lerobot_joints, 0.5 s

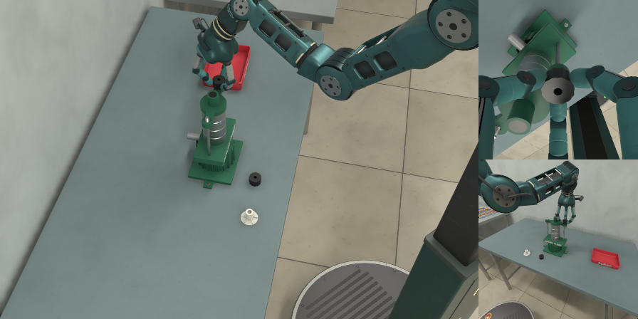R joints -14 31 78 27 -79 138, 566 175 253, 0 0 -100, -53 -85 0, 27, tips 0 -22 151, 19 11 151, -19 11 151. Torso joints 834. Base. Camera -356 781 1363, 49 -36 -79, -59 -81 0
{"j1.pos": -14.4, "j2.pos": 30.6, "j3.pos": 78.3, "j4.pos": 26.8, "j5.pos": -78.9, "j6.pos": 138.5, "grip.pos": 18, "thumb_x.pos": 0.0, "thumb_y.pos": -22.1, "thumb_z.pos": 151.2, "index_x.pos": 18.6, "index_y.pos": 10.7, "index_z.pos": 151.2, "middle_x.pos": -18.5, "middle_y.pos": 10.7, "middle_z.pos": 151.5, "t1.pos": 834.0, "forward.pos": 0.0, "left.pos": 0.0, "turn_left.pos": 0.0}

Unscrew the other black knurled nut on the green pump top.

{"j1.pos": -12.3, "j2.pos": 46.5, "j3.pos": 48.1, "j4.pos": 39.0, "j5.pos": -105.1, "j6.pos": 78.4, "grip.pos": 7, "thumb_x.pos": 0.0, "thumb_y.pos": -8.5, "thumb_z.pos": 146.3, "index_x.pos": 1.9, "index_y.pos": 1.4, "index_z.pos": 143.1, "middle_x.pos": -1.2, "middle_y.pos": 0.5, "middle_z.pos": 142.5, "t1.pos": 834.0, "forward.pos": 0.0, "left.pos": 0.0, "turn_left.pos": 0.0}
